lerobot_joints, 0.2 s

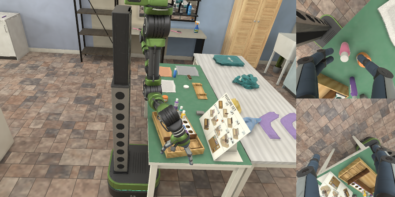R joints 80 0 111 31 -85 132, 207 -620 1076, 0 0 -100, -88 47 0, 126, tips 0 -75 146, 12 74 147, -12 74 147. L joints -80 -48 117 -33 -93 -51, 142 218 927, 0 0 -100, 73 68 0, 59, tips 0 39 145, 12 -37 146, -12 -38 147. Torso joints 845. Base. Camera 10 -1308 1866, 4 83 -56, 100 -1 7
{"right_j1.pos": 80.1, "right_j2.pos": 0.1, "right_j3.pos": 110.9, "right_j4.pos": 30.8, "right_j5.pos": -84.7, "right_j6.pos": 132.3, "right_grip.pos": 100, "right_thumb_x.pos": 0.0, "right_thumb_y.pos": -74.9, "right_thumb_z.pos": 145.6, "right_index_x.pos": 11.5, "right_index_y.pos": 73.6, "right_index_z.pos": 146.7, "right_middle_x.pos": -11.5, "right_middle_y.pos": 73.6, "right_middle_z.pos": 146.7, "left_j1.pos": -80.4, "left_j2.pos": -48.0, "left_j3.pos": 117.0, "left_j4.pos": -32.6, "left_j5.pos": -93.4, "left_j6.pos": -51.1, "left_grip.pos": 47, "left_thumb_x.pos": 0.0, "left_thumb_y.pos": 38.6, "left_thumb_z.pos": 145.5, "left_index_x.pos": 11.5, "left_index_y.pos": -37.4, "left_index_z.pos": 146.4, "left_middle_x.pos": -11.5, "left_middle_y.pos": -37.5, "left_middle_z.pos": 146.7, "t1.pos": 844.7, "forward.pos": 0.0, "left.pos": 0.0, "turn_left.pos": 0.0}

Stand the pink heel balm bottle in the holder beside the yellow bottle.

{"right_j1.pos": 80.1, "right_j2.pos": 0.1, "right_j3.pos": 110.9, "right_j4.pos": 30.8, "right_j5.pos": -84.7, "right_j6.pos": 132.3, "right_grip.pos": 100, "right_thumb_x.pos": 0.0, "right_thumb_y.pos": -74.8, "right_thumb_z.pos": 145.6, "right_index_x.pos": 11.5, "right_index_y.pos": 73.6, "right_index_z.pos": 146.8, "right_middle_x.pos": -11.5, "right_middle_y.pos": 73.6, "right_middle_z.pos": 146.8, "left_j1.pos": -80.1, "left_j2.pos": -46.2, "left_j3.pos": 112.1, "left_j4.pos": -32.7, "left_j5.pos": -90.6, "left_j6.pos": -49.7, "left_grip.pos": 47, "left_thumb_x.pos": 0.0, "left_thumb_y.pos": 38.4, "left_thumb_z.pos": 145.5, "left_index_x.pos": 11.5, "left_index_y.pos": -37.3, "left_index_z.pos": 146.4, "left_middle_x.pos": -11.5, "left_middle_y.pos": -37.3, "left_middle_z.pos": 146.7, "t1.pos": 844.7, "forward.pos": 0.1, "left.pos": 0.0, "turn_left.pos": 0.0}
